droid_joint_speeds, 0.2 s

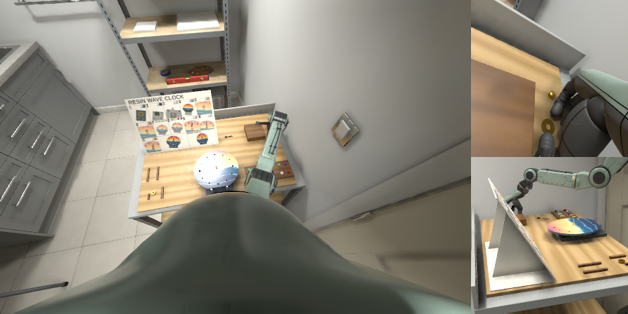R joints 22 36 62 5 -60 -9, 771 -245 9, 1 -1 -100, 97 -26 1, 17, tips 22 31 128, 23 82 130, 8 53 90, -13 48 80. Torso joints 643. Base. Camera 98 -3 789, 53 -2 -85, -4 -100 0

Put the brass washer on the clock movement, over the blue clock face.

[0.00, 0.00, 0.00, 0.00, 0.00, 0.00, 0.90, 0.001, 0.028, -0.001, 0.000, -0.022, 0.003, 0.000, 0.000, 0.000, 0.000, 0.000, 0.000, -0.001, 0.000, 0.000, 0.00]
